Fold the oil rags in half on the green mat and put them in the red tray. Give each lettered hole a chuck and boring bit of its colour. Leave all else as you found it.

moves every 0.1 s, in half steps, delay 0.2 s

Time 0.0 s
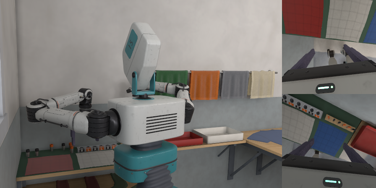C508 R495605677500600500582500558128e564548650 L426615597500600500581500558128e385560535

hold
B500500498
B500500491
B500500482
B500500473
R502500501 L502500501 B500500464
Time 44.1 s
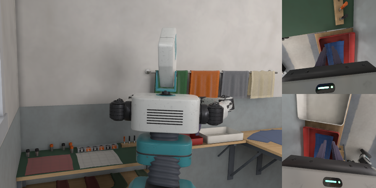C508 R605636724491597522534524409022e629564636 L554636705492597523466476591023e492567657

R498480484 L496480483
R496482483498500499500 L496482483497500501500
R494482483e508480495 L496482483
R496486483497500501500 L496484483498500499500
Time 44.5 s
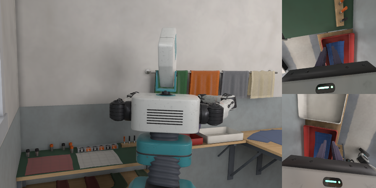C508 R605631720492597521534523409022e632561634 L553631701492597521466477591023e489564658

R498486484497500501500 L495486485
R495490485498500499500 L495490485498500499500
R494490487498500499500 L497490486
R498494493
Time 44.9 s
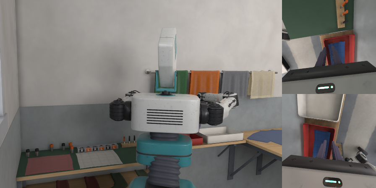C508 R604627717492598520534522409022e634557633 L552627698492598520466478592023e487562658

R499498497
hold
hold
R486500491500504500500 L485500499498504499500
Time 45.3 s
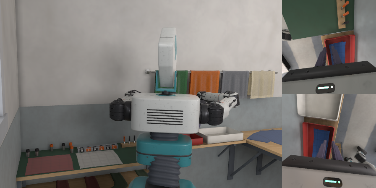C508 R603626715492598519534521408022e635557632 L552626696493598520466479592023e486562658

R471500480498510499500 L471500497498510499500
R461498474498512499500 L460498498497512501500
R455498472496514500500 L456498498496514500500
R454498469496516500500 L454498497496516500500
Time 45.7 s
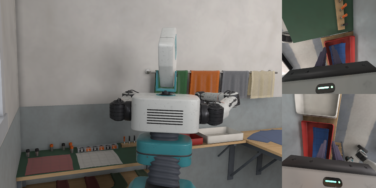C508 R600626713493598519531520407022e635556632 L549626696493598519469480593023e482562659

R449498465496516500500 L449498498496516500500
R444498461496518500500 L445498498496518500500
R440498460496520500500 L441498497496520500500
R439498459496520500500 L439498496496520500500
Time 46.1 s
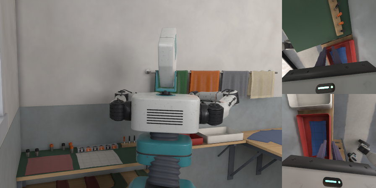C508 R590626706495598517520518404022e634554632 L538626695495598517480482596023e470562660

R437496459496520500500 L438498495496520500500
R435498458496522500500 L437498497496520500500
R435498458496522500500 L435498496496522500500
R435498458496522500500 L435498496494522500500
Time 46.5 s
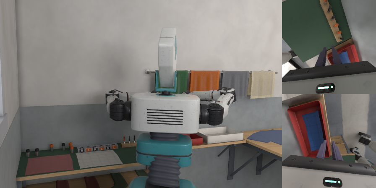C508 R574625696498599515503515401022e631551634 L523625694498599515498485599023e456562658

R435496458496522500500e465480512 L438498495494520500500
R437498459496520500500 L439498496496520500500
R440498460496520500500 L441498497496520500500
R444498461496518500500 L443498497496518500500
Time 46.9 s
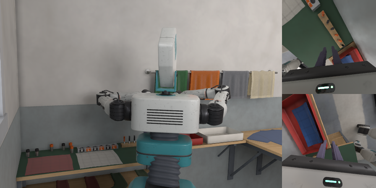C508 R560625686501599512486512402022e623548637 L509625693501599511514489598023e442563654

R447498465496518500500 L448498497497516501500
R451498466496516500500 L452498497497516501500
R456498470497514501500 L456498496496514500500
R461498474497512501500 L460500498496512500500
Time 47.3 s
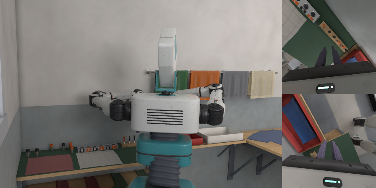C508 R548624678503600509472509404022e615546640 L497624693502600509527491596023e432563649

R466500478497510501500 L466500500497510501500
R481500488497506501500 L479500498499506502500
R495500496
hold
